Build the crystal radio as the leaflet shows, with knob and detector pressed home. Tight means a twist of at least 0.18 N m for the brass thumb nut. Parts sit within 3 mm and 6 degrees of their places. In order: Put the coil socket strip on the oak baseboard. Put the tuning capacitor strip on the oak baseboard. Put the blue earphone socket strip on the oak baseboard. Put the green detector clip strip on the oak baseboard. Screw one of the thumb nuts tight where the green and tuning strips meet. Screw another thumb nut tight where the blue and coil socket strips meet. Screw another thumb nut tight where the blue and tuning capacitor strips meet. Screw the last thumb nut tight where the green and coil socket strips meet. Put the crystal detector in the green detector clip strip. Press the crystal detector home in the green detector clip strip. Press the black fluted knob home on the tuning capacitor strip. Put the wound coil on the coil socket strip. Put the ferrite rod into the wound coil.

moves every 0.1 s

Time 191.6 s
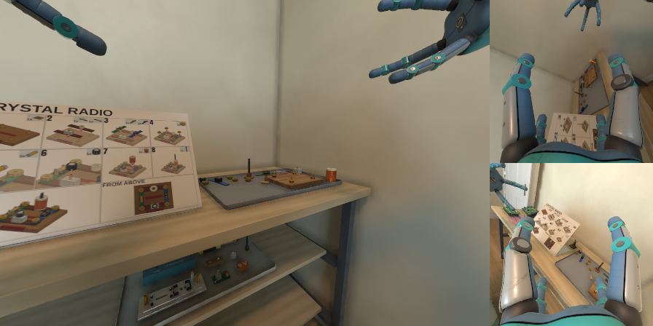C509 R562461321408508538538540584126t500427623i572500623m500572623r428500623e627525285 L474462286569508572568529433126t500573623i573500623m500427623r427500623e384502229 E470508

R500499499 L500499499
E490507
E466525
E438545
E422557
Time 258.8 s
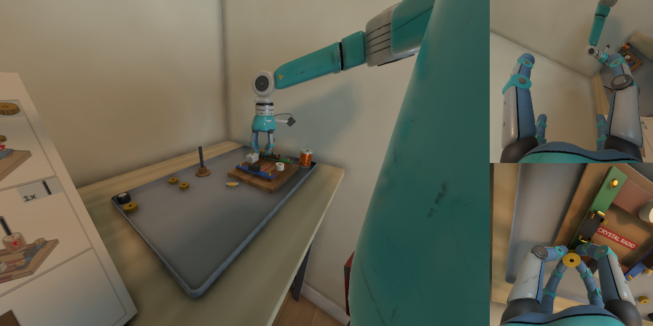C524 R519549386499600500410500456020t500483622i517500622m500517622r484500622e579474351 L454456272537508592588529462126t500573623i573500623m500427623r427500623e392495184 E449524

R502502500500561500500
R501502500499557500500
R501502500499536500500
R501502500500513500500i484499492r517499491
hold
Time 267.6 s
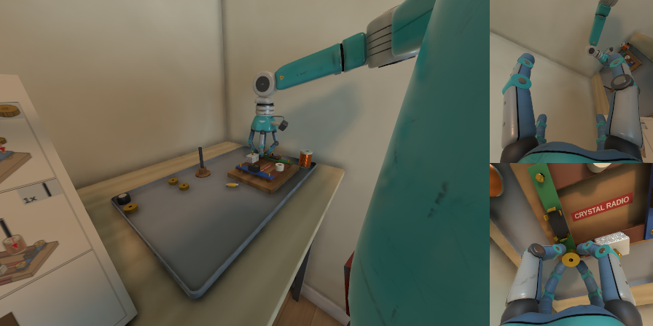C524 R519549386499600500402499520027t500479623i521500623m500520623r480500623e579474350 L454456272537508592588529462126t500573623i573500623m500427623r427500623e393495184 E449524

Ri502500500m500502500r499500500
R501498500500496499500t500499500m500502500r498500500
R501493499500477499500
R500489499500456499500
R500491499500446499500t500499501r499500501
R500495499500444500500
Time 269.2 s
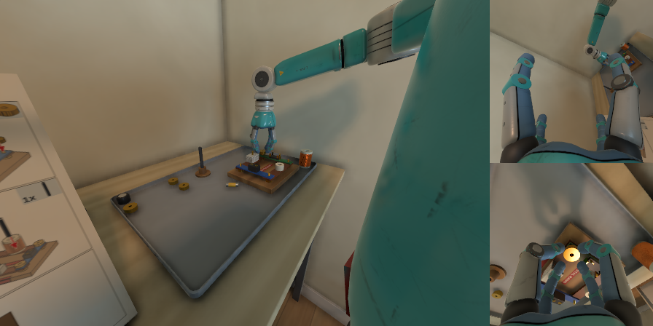C524 R519546386500600500576500435031t500477623i522500623m500522623r478500623e580473350 L454456272537508592588529462126t500573623i573500623m500427623r427500623e393495184 E449524

R501499500500444500500
R500498500500444500500
R500498500501443500500
R501499499500444500500
R501499499500444500500
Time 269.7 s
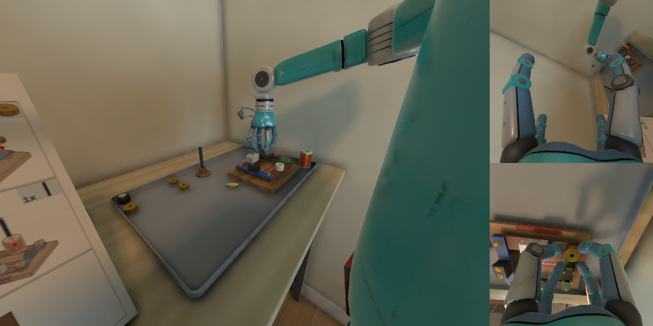C524 R519546386500600499594500533031t500477623i522500623m500522623r478500623e580474350 L454456272537508592588529462126t500573623i573500623m500427623r427500623e392495184 E449524

R501499500500444500500
R500499500500444500500
R500499499500444500500
R501498499501443500500
R501499500501444500500
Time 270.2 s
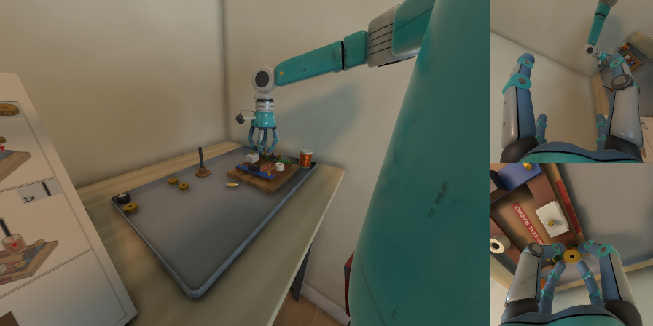C524 R519546386500600500519500598031t500477623i522500623m500522623r478500623e580474350 L454456272537508592588529462126t500573623i573500623m500427623r427500623e392495184 E449524

R500502500500444500500
R500506500500447499500
R500505499500466500500
R501501499500488500500
hold
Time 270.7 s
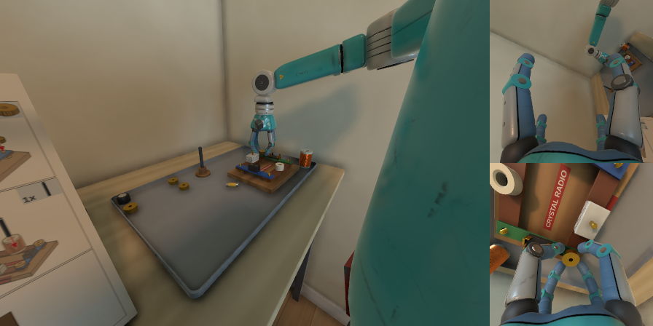C524 R519548386500600499450501586031t500477623i522500623m500522623r478500623e580476350 L454456272537508592588529462126t500573623i573500623m500427623r427500623e392495184 E449524

hold
R501499501500500500500t500504500i496500500m500495500r505500500
Ri495500500r506500500
Rt500504500i495500500m500495500
R501498500500504500500t500504501i495500500m500495500r505500500
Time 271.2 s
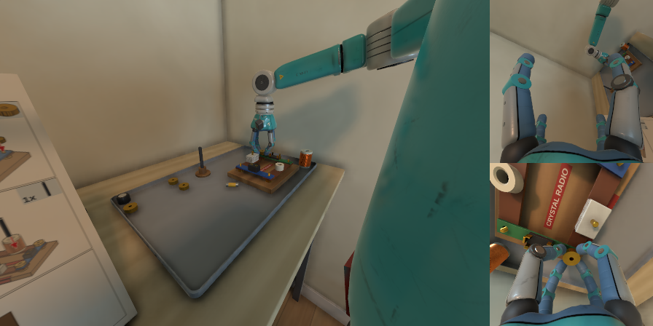C524 R519548386500600499450501586024t500481623i519500623m500519624r482500624e579476350 L454456272537508592588529462126t500573623i573500623m500427623r427500623e392495184 E449524

R501498500500523500500t500504500i499500499m500499499r501500499
R501499500500544500500t500504498i492500496m500492496r508500496
R501499500500554501500t500508495i485500492m500486492r515500492e500496500
R500499500500556501500t500511493i480500490m500481490r519500490
R500498500500556500500i481500491
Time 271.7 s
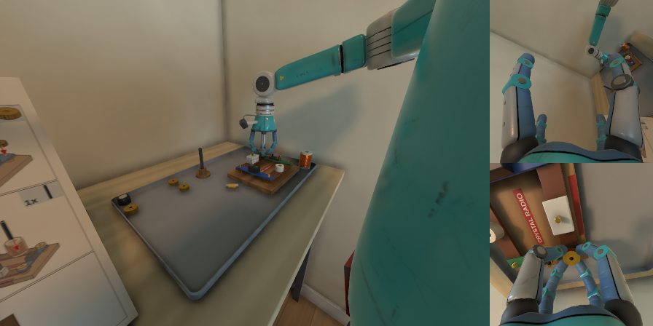C524 R519549386500600499522501598020t500483622i517500623m500516622r484500623e579476350 L454457272537508592588529462126t500573623i573500623m500427623r427500623e393496183 E449524

R500498500500557500500i482500491m500483492
R500498500500557501500r517500491
R500498500501556501500
R500498500500556500500
R500498500500557500500
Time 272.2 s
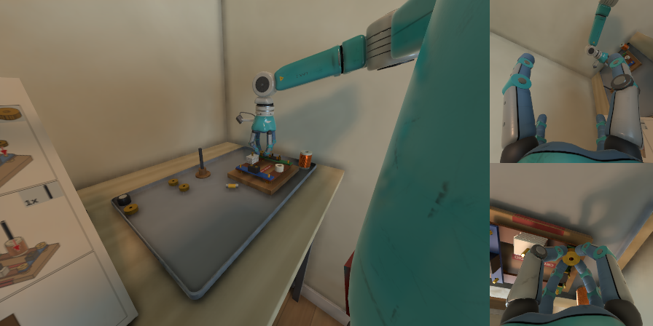C524 R519549386500600500595500530020t500483622i517500623m500516623r484500623e579476350 L454457272537508592588529462126t500573623i573500623m500427623r427500623e393496183 E449524

R500498500500557501500
R501498500500557501500
R501498500500557501500
R501498500500556500500
R501498500500556500500
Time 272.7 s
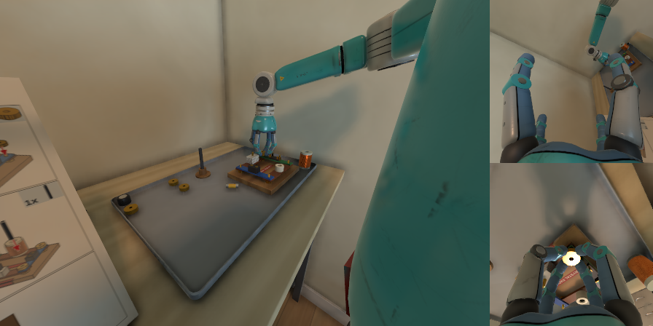C524 R519549386500600500574500433020t500483622i517500623m500516623r484500623e580476350 L454457272537508592588529462126t500573623i573500623m500427623r427500623e393496183 E449524

R500498500500557501500
R500498500500557501500e499496501
R501498500500556501500
R501498500499556500500
R501498500499557500500
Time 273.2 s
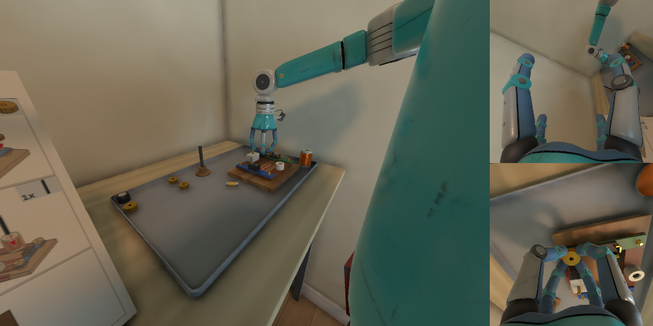C524 R519548386500600500478500402020t500483622i517500623m500516623r484500623e580474350 L454456272537508592588529462126t500573623i573500623m500427623r427500623e392495184 E449524

R501498500500556500500
R500498499500557500500
R500498499500557501500
R500498499500556501500
R500498499500556500500
